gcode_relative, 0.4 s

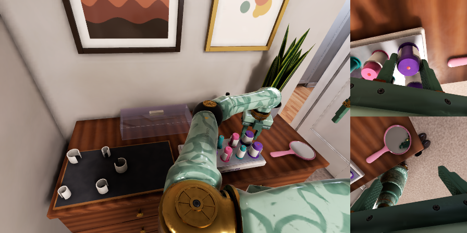R 494 -355 250, 0 0 -100, 0 -100 0, 110. L 527 -35 84, 0 0 -100, -11 -99 0, 44. Base. Camera -56 275 638, 77 4 -64, 10 -99 6

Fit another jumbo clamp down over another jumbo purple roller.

T2 G91 G1 X0.0 Y0.4 Z-11.1 A-0.1 B0.2 C0.0 S34.1
